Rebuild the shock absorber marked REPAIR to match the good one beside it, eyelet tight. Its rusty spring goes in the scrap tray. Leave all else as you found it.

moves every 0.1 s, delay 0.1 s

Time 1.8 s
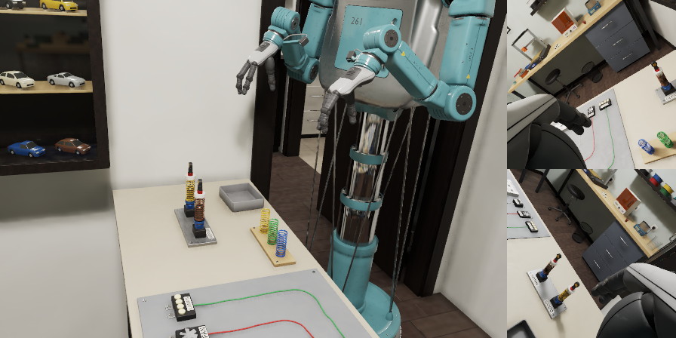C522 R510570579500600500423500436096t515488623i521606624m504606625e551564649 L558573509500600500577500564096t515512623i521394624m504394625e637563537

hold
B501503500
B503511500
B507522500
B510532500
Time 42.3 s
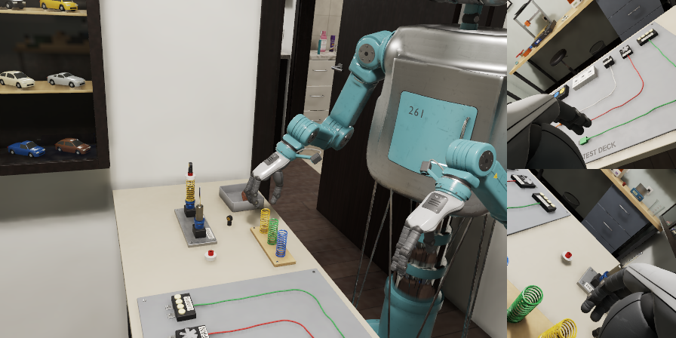C522 R518636522500600501407500463036t515521624i524572625m507572625e576605595 L589619436500600500577500564096t515512623i521394624m504394625e666611468

hold
R500500500499500500500
hold
R500501501
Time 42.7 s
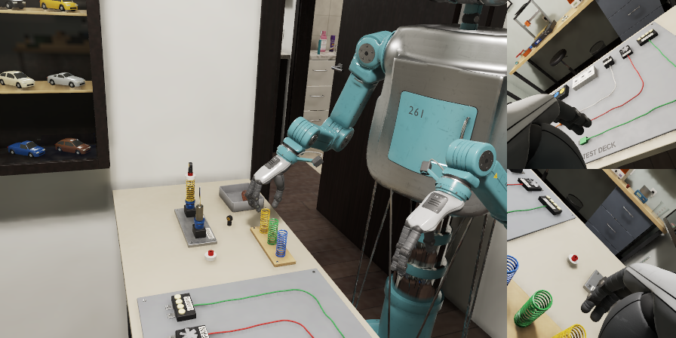C522 R519637521500600500408500461036t515521624i524572625m507572625e575606593 L589619436500600500577500564096t515512623i521394624m504394625e666611468

R501505502
R501509504
R501512503
R500513501
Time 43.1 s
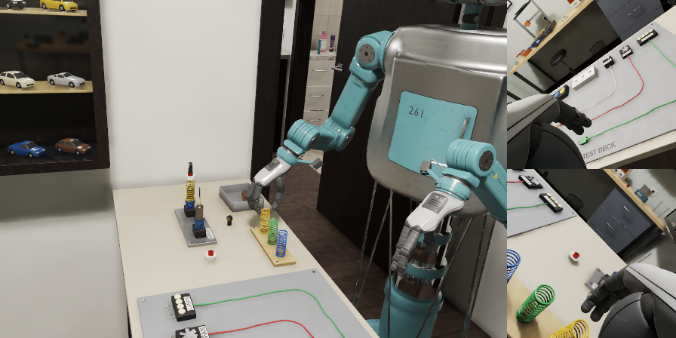C522 R519640522500600500408500461036t515521624i524572625m507572625e576606594 L589619436500600500577500564096t515512623i521394624m504394625e666611468

R500509500
hold
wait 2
Rt500505500i500495500m500496501
hold
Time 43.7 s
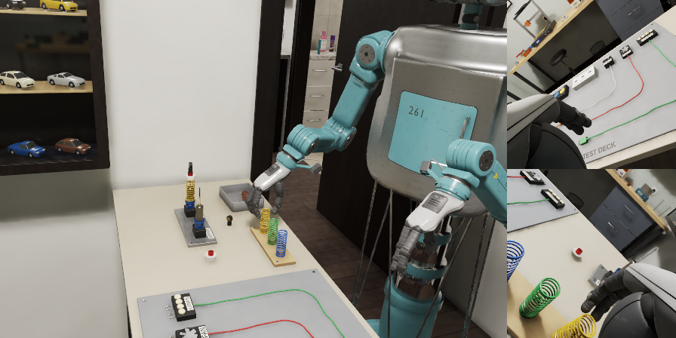C522 R519643522500600500408500461036t515521624i524572625m507572625e578606594 L589619436500600500577500564096t515512623i521394624m504394625e666611468

Rt500505500i500495500m500495500
Rt500504500i500495500m500494500
Rt500504500i500495500m500494500
Rt499504500i500495500m500495500
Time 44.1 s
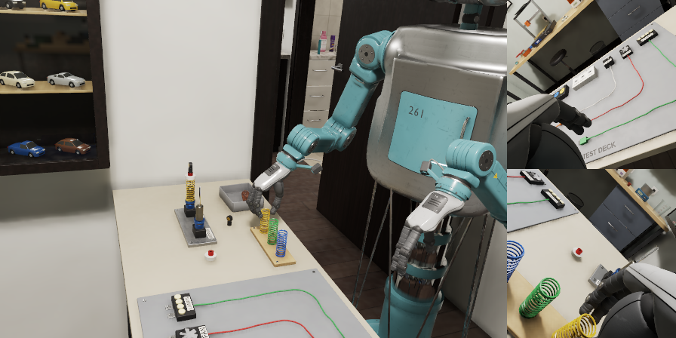C522 R519643522500600500408500461024t516527624i524566626m507566625e578606594 L589619436500600500577500564096t515512623i521394624m504394625e666611468

Rt499500500i500499500m500499500
Rt500504499i500498499m500498499
Rt501509497i499496498m500496498
Rt501512497i499495499m499495498
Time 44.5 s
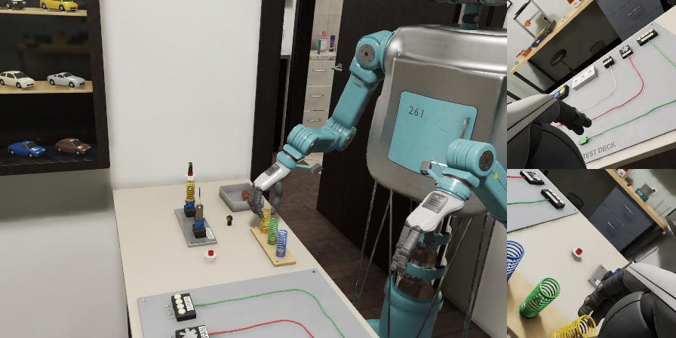C522 R519643522500600500408500461021t515527625i524564626m507564626e578606594 L589619436500600500577500564096t515512623i521394624m504394625e666611468

R500494500t501510497i499495499
R499483500t501510498i499494499m500495498
R491473498i499494498
R478468495e473496489
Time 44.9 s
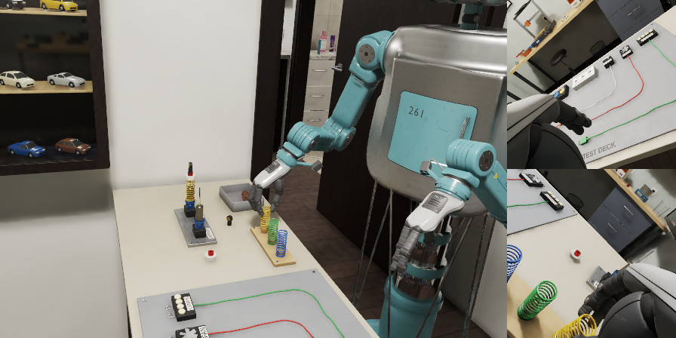C522 R519638522500600500408500461019t515529624i524564626m506563625e575606593 L589619436500600500577500564096t515512623i521394624m504394625e666611468

R467466492e464494484
R461465492
R460465491
R460465491
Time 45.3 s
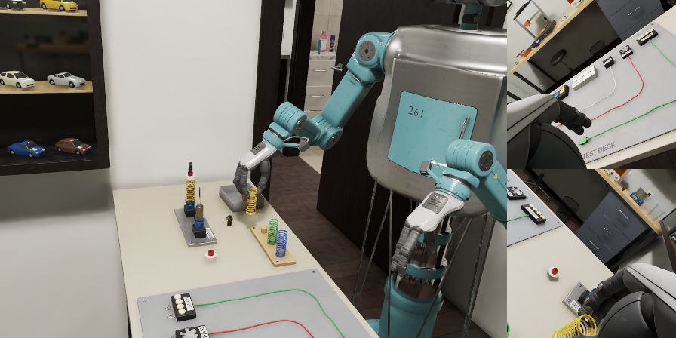C522 R507626519500600500408500461019t515529624i524563625m507563625e563603588 L589619436500600500577500564096t515512623i521394624m504394625e666611468

R460465491
R459465491
R459467491
R459469491
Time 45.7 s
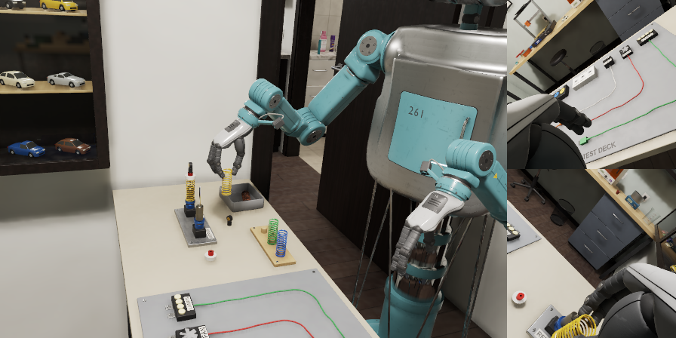C522 R489611516501600500408501461019t515529624i524563625m507563625e548596579 L589619436500600500577500564096t515512623i521394624m504394625e666611468

R466481493
R478503496
R490514498
R497510499
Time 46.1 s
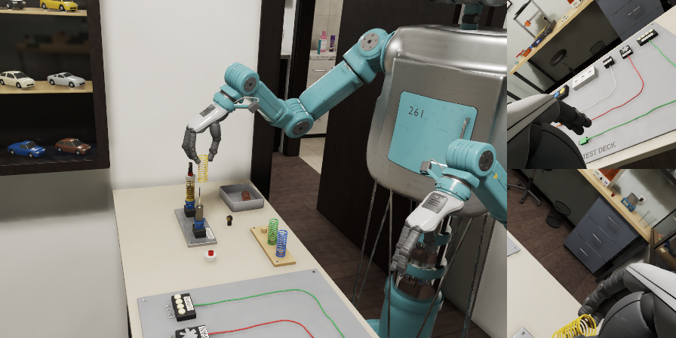C522 R475604514501600500408501461019t515529624i524563625m507563625e538589572 L589619436500600500577500564096t515512623i521394624m504394625e666611468

hold
hold
hold
R501509500
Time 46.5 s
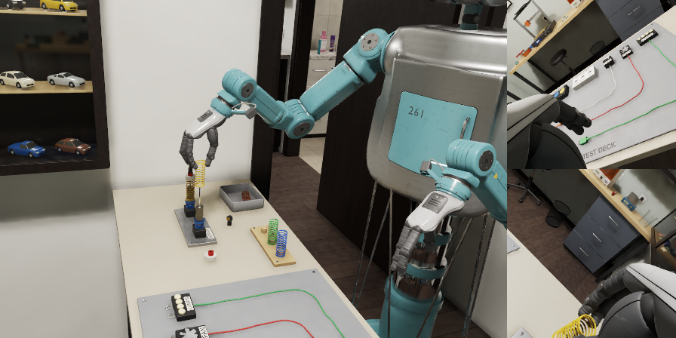C522 R474606514500600500408500461019t515529624i524563625m507563625e539590572 L589619436500600500577500564096t515512623i521394624m504394625e666611468

R501519499
R501525499
R500527500
R500528501
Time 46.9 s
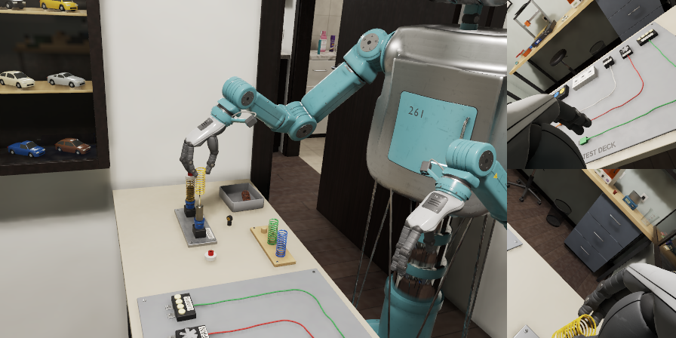C522 R475613513501600500408501461019t515529624i524563625m507563625e541592573 L589619436500600500577500564096t515512623i521394624m504394625e666611468

R500528501
R500527500
R500525500
R500519500
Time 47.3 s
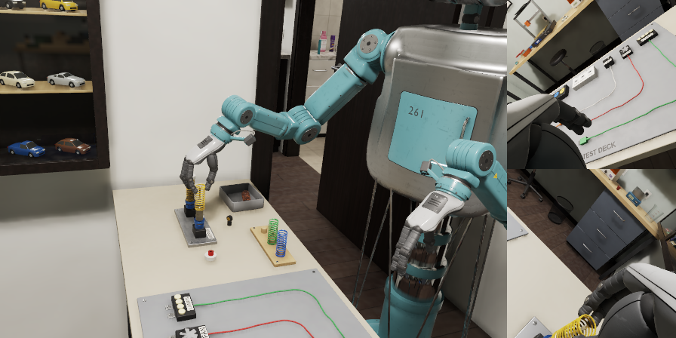C522 R475625514501600500408501461019t515529624i524563625m507563625e545595574 L589619436500600500577500564096t515512623i521394624m504394625e666611468

R500514500
R500507500
R500502500
hold
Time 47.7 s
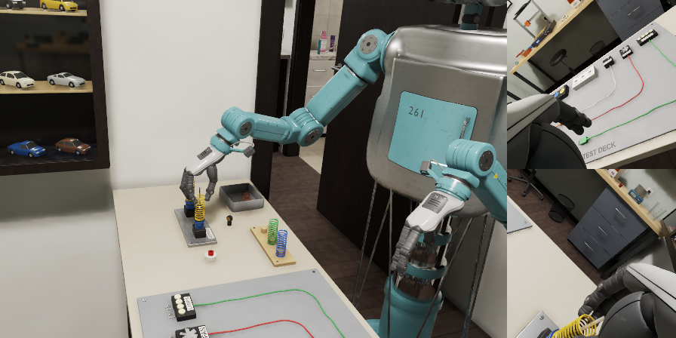C522 R474631514500600500408500461019t515529624i524563625m507563625e547597574 L589619436500600500577500564096t515512623i521394624m504394625e666611468

hold
R500500500500499500500t501505498i500497499m500498499
R500500500500498500500t500499500i500499500m500499500
Ri500501500m500501500
Rt500499500i500502500m500502500
Rt500498500i500503500m500503500
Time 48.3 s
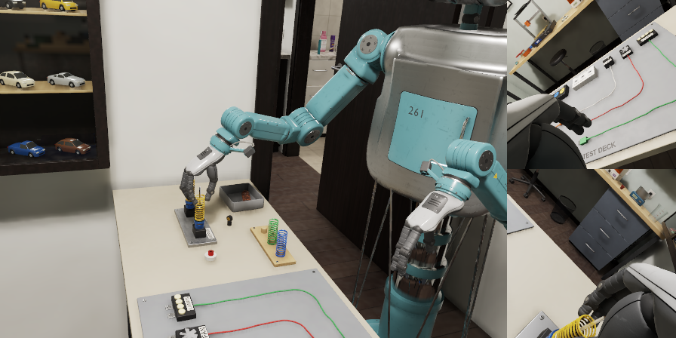C522 R474631514500600500409500460022t515527624i524564625m507563625e547596574 L589619436500600500577500564096t515512623i521394624m504394625e666611468

Rt500497500i500503500m500503500
Rt500493500i500508500m500509500
R500498500t500493500i500508500m500509500
R500487499
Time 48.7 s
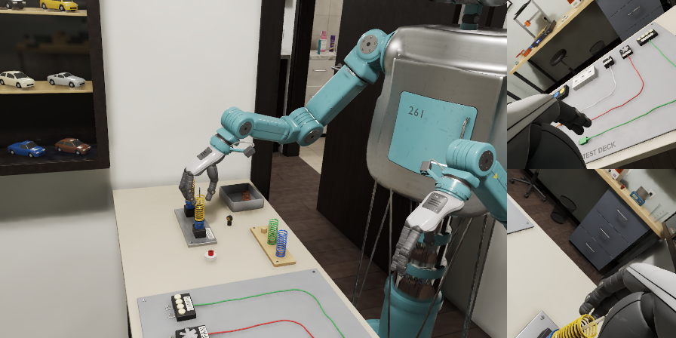C522 R474631514500600500409500460030t515524624i524569625m507568625e547596574 L589619436500600500577500564096t515512623i521394624m504394625e666611468

R501480496
R507496485
R513519472500501500500
R515532465
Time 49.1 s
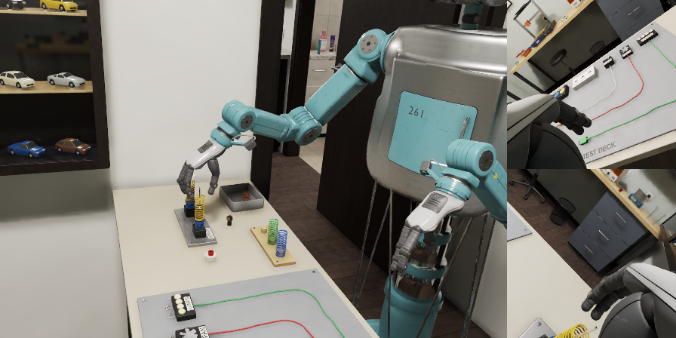C522 R476627511500600500409500460041t515519624i524574625m507575625e546596572 L589619436500600500577500564096t515512623i521394624m504394625e666611468

R515536465
R515537466500501500500
R514535468
R510530476
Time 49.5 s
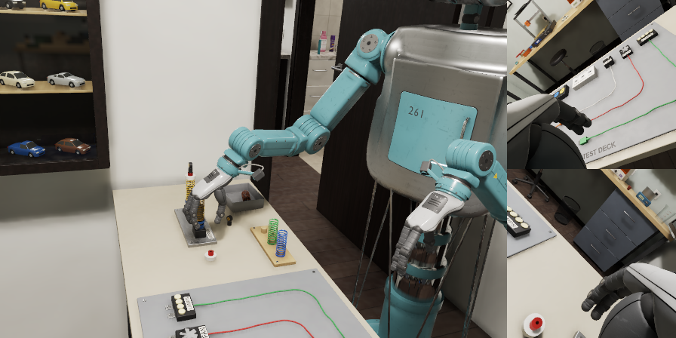C522 R481642496501600500408501461041t515519624i524575625m507575625e550599561 L589619436500600500577500564096t515512623i521394624m504394625e666611468

R506525486
R503514495
R501504498
R500500500
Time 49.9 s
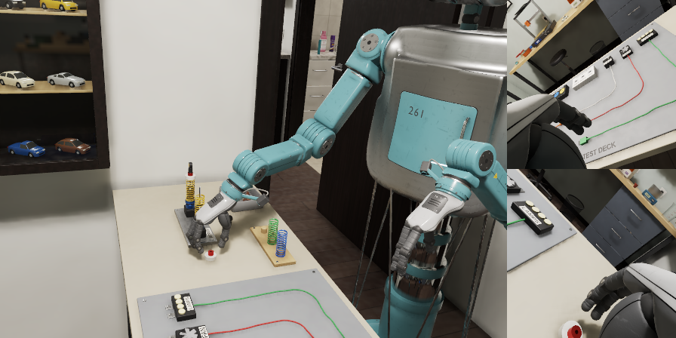C522 R484652489501600500408501461041t515519624i524575625m507575625e553599554 L589619436500600500577500564096t515512623i521394624m504394625e666611468

hold
R500501500
R500505500
R501510500
R501514501
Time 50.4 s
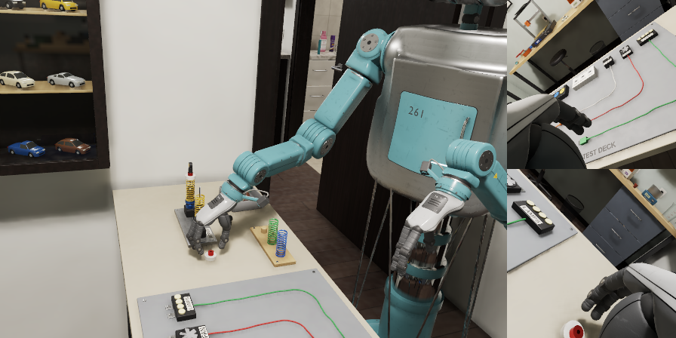C522 R484653488500600500408500461041t515519624i524575625m507575625e553599554 L589619436500600500577500564096t515512623i521394624m504394625e666611468

R500514500e497498501
R500509500e496497501
Re498498501
hold
